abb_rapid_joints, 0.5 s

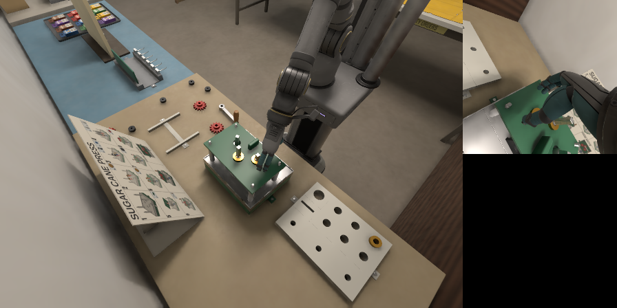R joints -3 17 12 117 -11 10 8, 503 127 201, 0 0 -100, 96 27 0, 59, tips 12 3 105, 18 74 106, 4 75 105. Torso joints 576. Base. Camera 804 285 718, -38 -40 -83, -71 70 -1
MoveAbsJ [-3.0,17.0,12.0,116.8,-11.4,10.1,8.1], vmax, fine, tool0;
g_MoveTo 58.8;
Set_thumb [12.5,3.2,104.7];
Set_index [17.9,74.5,105.6];
Set_middle [3.5,74.8,105.0];
Set_torso [576.0];
Set_base [0.0,0.0,0.0];

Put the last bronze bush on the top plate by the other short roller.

MoveAbsJ [-48.4,25.5,-12.4,109.7,-32.1,12.2,48.8], vmax, fine, tool0;
g_MoveTo 59.1;
Set_thumb [12.5,3.4,104.8];
Set_index [17.9,74.0,105.5];
Set_middle [3.6,75.1,105.0];
Set_base [0.1,0.2,0.0];
